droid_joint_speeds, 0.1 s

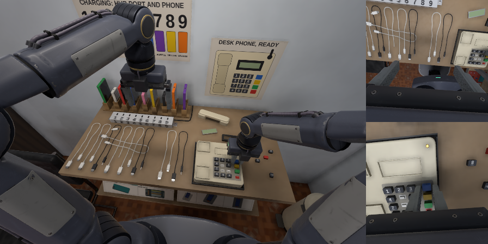R joints -12 24 -2 116 -27 47 30, 393 -171 914, 0 0 -100, -1 -100 0, 22. L joints -27 13 -3 81 -18 94 24, 417 157 1167, 0 0 -100, 0 -100 0, 110. Torso joints 500. Base. Camera 50 9 1511, 66 8 -75, 12 -99 0

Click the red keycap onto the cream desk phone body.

[-0.03, -0.13, 0.04, -0.04, 0.06, 0.18, -0.04, 0.71, 0.00, 0.00, 0.00, 0.00, 0.00, 0.00, 0.00, 0.00, 0.000, 0.000, 0.000, 0.00]
